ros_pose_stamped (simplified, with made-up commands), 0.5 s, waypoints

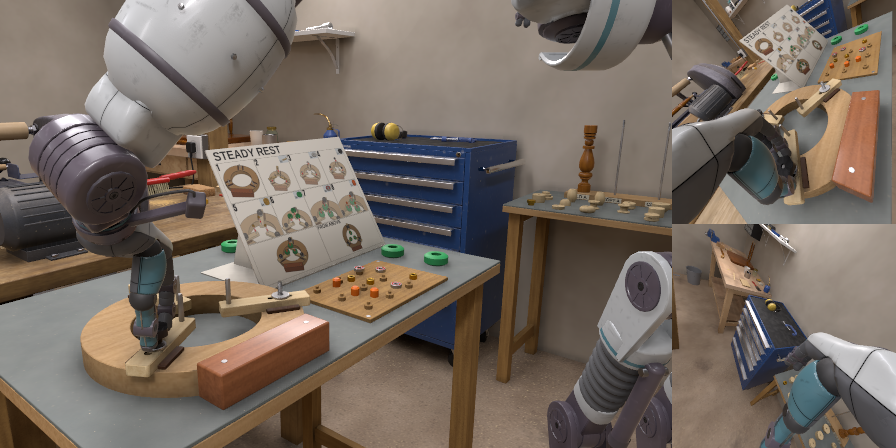R 598 54 573, 0 0 -100, 100 0 0, 119, tips 21 -14 152, 30 130 154, 6 130 155. L -252 869 82, 1 2 -100, -99 -10 -1, 30, tips 22 -33 153, 34 -84 155, 8 -83 154. Base. Camera -887 663 373, 97 -5 -24, -5 -100 0
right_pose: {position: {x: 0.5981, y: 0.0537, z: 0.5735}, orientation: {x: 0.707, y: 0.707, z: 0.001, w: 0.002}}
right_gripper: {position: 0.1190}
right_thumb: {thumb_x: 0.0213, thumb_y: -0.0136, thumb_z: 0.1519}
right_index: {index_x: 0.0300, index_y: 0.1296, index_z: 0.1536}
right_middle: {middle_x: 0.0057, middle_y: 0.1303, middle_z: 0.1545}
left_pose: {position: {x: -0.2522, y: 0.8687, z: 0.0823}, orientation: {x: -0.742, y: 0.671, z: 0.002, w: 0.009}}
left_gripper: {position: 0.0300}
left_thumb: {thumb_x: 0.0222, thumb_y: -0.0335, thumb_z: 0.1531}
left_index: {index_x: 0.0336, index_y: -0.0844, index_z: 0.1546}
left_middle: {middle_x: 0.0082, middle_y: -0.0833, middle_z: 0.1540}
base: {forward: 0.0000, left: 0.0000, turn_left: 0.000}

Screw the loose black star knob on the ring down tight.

right_pose: {position: {x: 0.5989, y: 0.0534, z: 0.5730}, orientation: {x: 0.707, y: 0.707, z: 0.000, w: 0.000}}
left_pose: {position: {x: -0.2512, y: 0.8685, z: 0.0830}, orientation: {x: -0.309, y: 0.951, z: 0.000, w: 0.004}}
left_gripper: {position: 0.0151}
left_thumb: {thumb_x: 0.0232, thumb_y: -0.0559, thumb_z: 0.1463}
left_index: {index_x: 0.0320, index_y: -0.0729, index_z: 0.1516}
left_middle: {middle_x: 0.0081, middle_y: -0.0740, middle_z: 0.1502}
